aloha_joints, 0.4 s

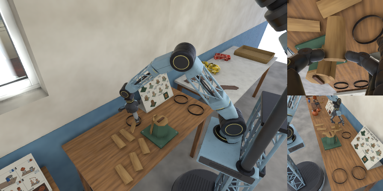R joints -17 38 -11 101 -2 51 50, 690 64 189, -13 -16 -98, 76 -65 1, 41, tips 0 -34 159, 30 98 175, 0 31 161, -30 95 176. Torso joints 558. Base. Camera 166 912 1130, 38 -71 -59, -88 -48 2
[-0.301, 0.655, -0.189, 1.764, -0.032, 0.885, 0.876, 0.27, 0.000, -0.034, 0.159, 0.030, 0.098, 0.175, 0.000, 0.031, 0.161, -0.030, 0.095, 0.176, 0.558, 0.000, 0.000, 0.000]

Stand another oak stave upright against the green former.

[-0.251, 0.669, -0.308, 1.772, 0.111, 0.999, 1.175, 0.17, 0.000, -0.027, 0.156, 0.030, 0.097, 0.176, 0.000, 0.019, 0.156, -0.030, 0.095, 0.176, 0.558, 0.000, 0.000, 0.000]
